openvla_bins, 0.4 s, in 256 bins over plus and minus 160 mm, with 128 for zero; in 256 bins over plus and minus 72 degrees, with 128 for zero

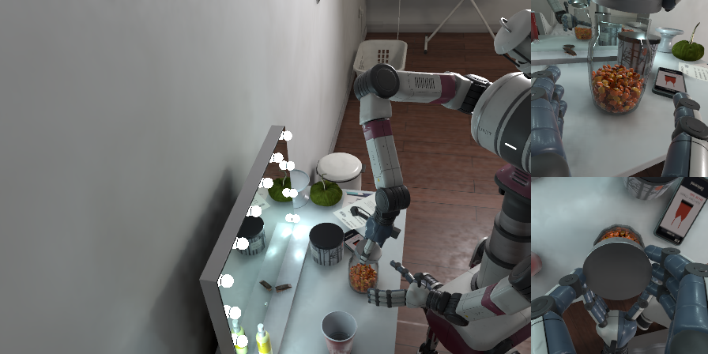R 315 219 1498, -12 69 71, 49 -58 65, 72, tips 0 -48 144, 23 36 147, 0 42 146, -23 36 146. L 370 322 1536, -78 -24 57, 59 -55 58, 126, tips 0 76 145, 23 -74 147, 0 -74 147, -23 -74 147. Camera 1309, -11 -78 -62

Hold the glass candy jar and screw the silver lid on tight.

128 129 129 129 128 127 116 128 128 128 128 128 128 128 128 128 128 128 128 103 123 149 128 128 128 243 128 123 128 128 133 128 128 133 128 128 133 128
